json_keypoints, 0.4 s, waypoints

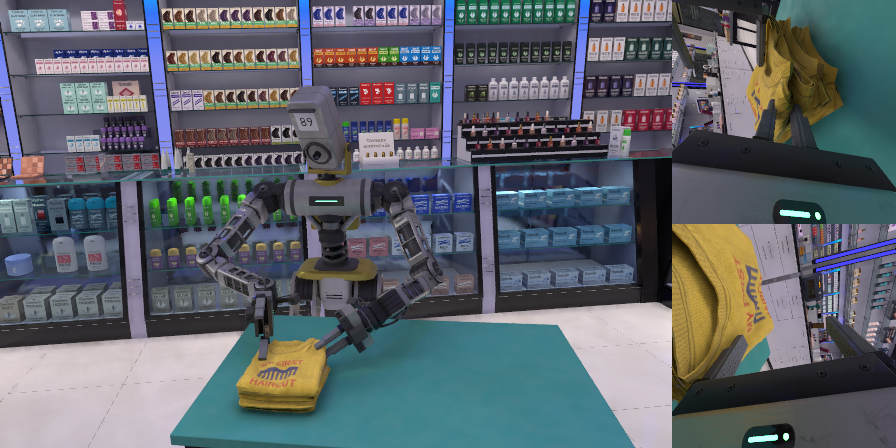R 639 -75 124, 96 22 -16, 16 4 99, 110. L 597 67 73, 39 -80 -46, -20 41 -89, 20. Base. Camera 1729 302 679, -96 -16 -24, -16 99 -3
{"right": {"points": [523.4, -100.8, 144.1, 628.6, -77.7, 60.4, 649.1, -72.0, 188.5]}, "left": {"points": [549.9, 162.6, 128.1, 593.2, 75.4, 55.2, 601.3, 58.9, 90.7]}, "base": [0.0, 0.0, 0.000]}

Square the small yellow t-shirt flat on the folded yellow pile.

{"right": {"points": [523.4, -100.9, 143.9, 628.7, -77.9, 60.1, 649.2, -72.1, 188.4]}, "left": {"points": [533.3, 176.8, 122.3, 584.1, 90.3, 53.5, 592.4, 75.5, 89.8]}}
